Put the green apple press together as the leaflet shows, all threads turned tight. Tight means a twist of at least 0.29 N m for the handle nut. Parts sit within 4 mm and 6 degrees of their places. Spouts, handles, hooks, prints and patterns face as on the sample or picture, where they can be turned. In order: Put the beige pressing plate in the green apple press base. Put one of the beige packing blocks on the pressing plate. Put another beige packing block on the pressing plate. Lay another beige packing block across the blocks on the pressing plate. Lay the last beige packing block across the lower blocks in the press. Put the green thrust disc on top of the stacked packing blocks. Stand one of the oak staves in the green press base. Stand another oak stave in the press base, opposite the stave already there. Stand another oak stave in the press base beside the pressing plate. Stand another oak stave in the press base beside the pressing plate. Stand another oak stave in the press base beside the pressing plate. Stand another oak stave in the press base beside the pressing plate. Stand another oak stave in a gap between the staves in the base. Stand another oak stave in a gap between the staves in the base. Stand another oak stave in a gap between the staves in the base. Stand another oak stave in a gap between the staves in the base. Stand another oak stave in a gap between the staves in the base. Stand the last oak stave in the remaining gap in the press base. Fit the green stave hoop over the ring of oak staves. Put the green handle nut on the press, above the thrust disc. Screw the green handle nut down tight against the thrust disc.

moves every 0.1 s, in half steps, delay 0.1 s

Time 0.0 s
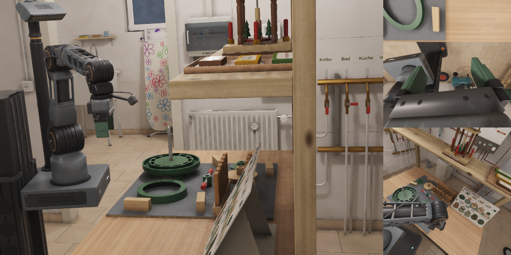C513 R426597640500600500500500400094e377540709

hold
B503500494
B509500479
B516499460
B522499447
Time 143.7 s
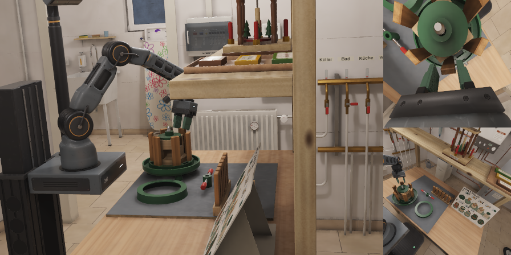C513 R481622758479594474423501564040e426540734

R526468459507488495500
R539494436509486497492
R550510417511482496500
R555518407511482494500
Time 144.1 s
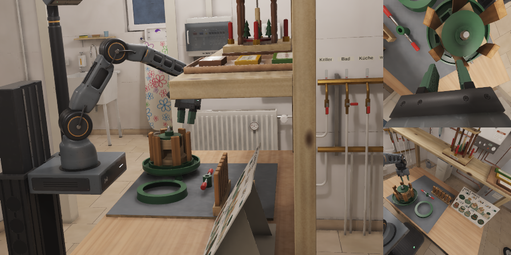C513 R488616748484596478418499557040e423537729

R556520404511482494500
R556520406511482494500
R556520406511482494500
R555520407511482494500
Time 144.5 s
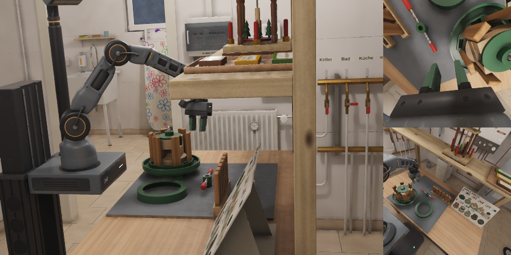C513 R500621728491598485411498545032e428539721

R556520404511482494500
R555520407511482494500
R555520407511482494500
R555518409511482494500
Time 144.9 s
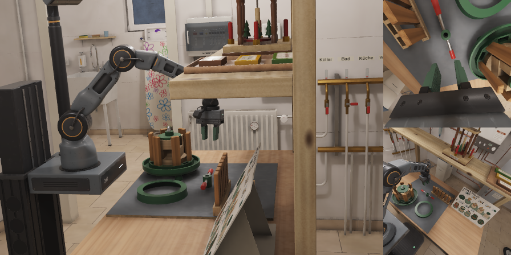C513 R512625708496600492405499532032e435543712

R553518410511482494500
R542516426509484497500
R530512447506490498500
R518506473503494497500
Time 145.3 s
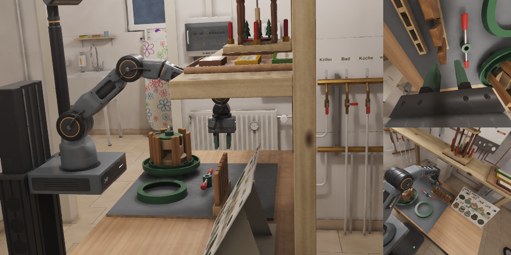C513 R522628691499600500402499521032e443552703

hold
hold
hold
R500500500
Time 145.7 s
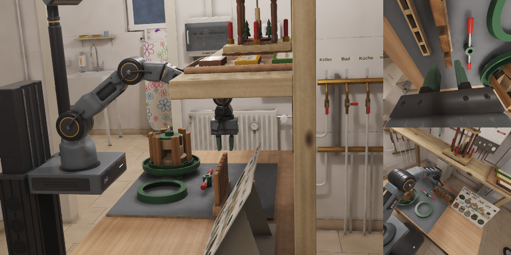C513 R524629689500600500402500519032e444554701

R499502498
R496514499
R494526500498502501500
R496532499
R498530501
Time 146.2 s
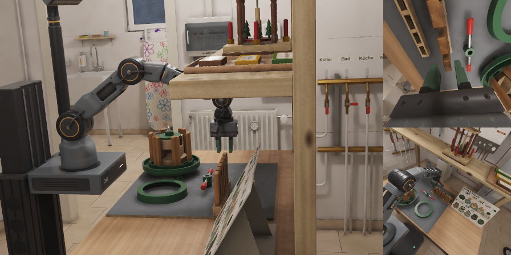C513 R523631689500600500402500519032e445554701

R498520501
hold
hold
R500500500500500500475
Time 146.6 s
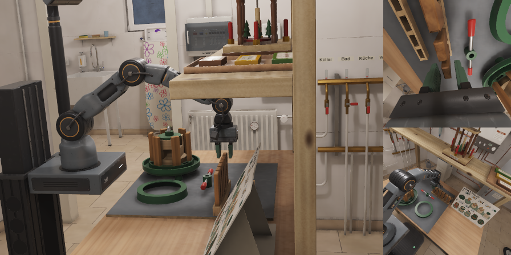C513 R523636689500600500402500520032e445556701

hold
hold
hold
hold
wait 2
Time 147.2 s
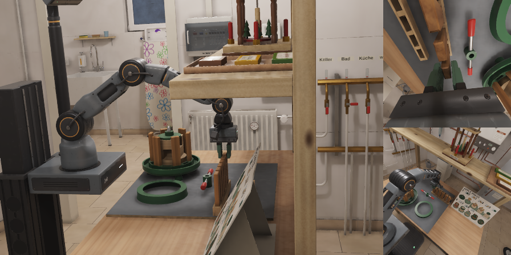C513 R523636689500600500402500520016e445556701

hold
R500496500
R500482500
R500464500
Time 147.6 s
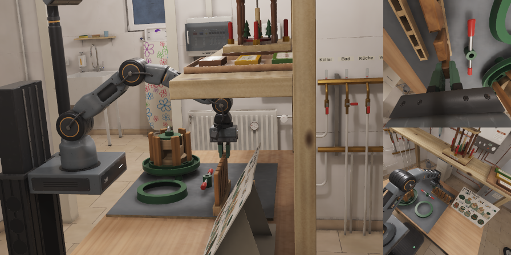C513 R523635689500600500402500520013e445555701

R500444500500496500500
R498434505500494500500
R490442525500488500500
R479458550500484500500
